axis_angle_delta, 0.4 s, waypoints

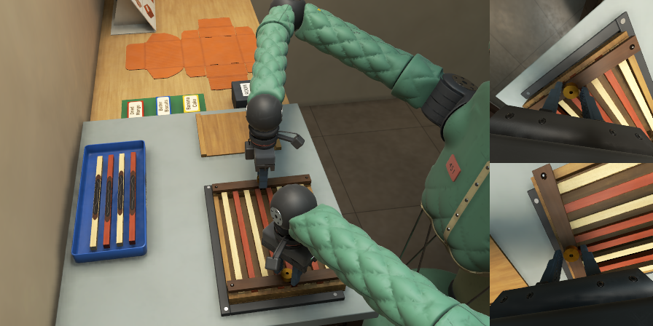R 644 -120 60, 0 0 -100, 11 99 0, 35. L 654 184 61, 0 -1 -100, 62 -78 0, 35. Camera 865 814 966, -14 -73 -67, -98 18 0

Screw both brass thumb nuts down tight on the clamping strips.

right position: 0.0 0.0 0.1; rotation: 0.00 0.00 1.00 47.9; gripper: 1.5
left position: 0.0 0.0 -0.1; rotation: 0.00 0.00 1.00 47.9; gripper: 1.5
